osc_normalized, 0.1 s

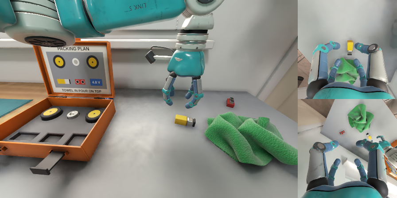R 524 -246 388, 0 0 -100, 0 100 0, 59, tips 0 -36 123, 36 0 123, 0 36 123, -36 0 123. L 418 -16 106, 1 0 -100, 75 66 1, 51, tips 0 32 123, 32 0 123, 0 -33 123, -33 0 124. Base. Head 12 33. Camera 165 19 259, 82 18 -55, 21 -98 0

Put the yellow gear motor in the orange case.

[0.000, 0.000, 0.000, 0.000, 0.000, 0.000, 0.05, 0.000, 0.000, 0.000, 0.000, 0.000, 0.000, 0.000, 0.000, 0.000, 0.000, 0.000, 0.000, 0.012, -0.039, -0.086, 0.000, 0.000, 0.000, 0.19, 0.000, 0.000, 0.000, 0.000, 0.000, 0.000, 0.000, 0.000, 0.000, 0.000, 0.000, 0.000, 0.000, 0.000, 0.000, 0.000, 0.000]
